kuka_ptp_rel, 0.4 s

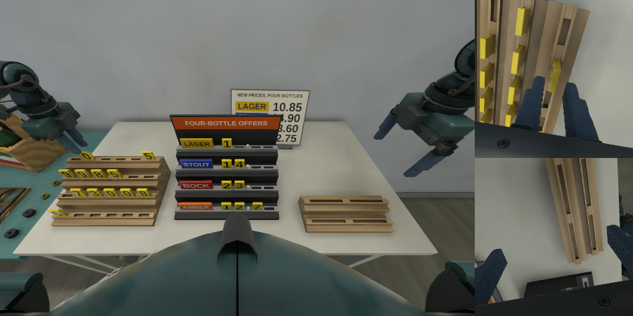R joints 116 77 -105 113 -82 97 -55, 387 -372 245, 1 -1 -100, -100 0 -1, 110. L joints 103 68 -108 77 -84 85 -82, 482 487 169, 0 0 -100, 100 0 0, 22. Torso joints 425. Base. Head 0 48. Camera 108 0 531, 67 0 -74, 0 -100 0

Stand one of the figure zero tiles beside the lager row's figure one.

R: PTP_REL {A1 0.00, A2 -0.05, A3 0.01, A4 -0.01, A5 0.01, A6 0.01, A7 0.04}
L: PTP_REL {A1 -0.61, A2 -0.05, A3 -0.12, A4 -0.37, A5 0.01, A6 -0.68, A7 -0.33}
